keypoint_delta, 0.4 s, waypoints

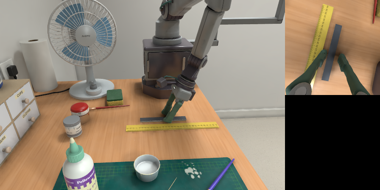R 80 386 587, -40 92 -2, -4 0 100, 33. Camera 405, -1 46 89, 100 2 0

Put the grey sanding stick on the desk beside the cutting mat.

R499502499499499520501499480
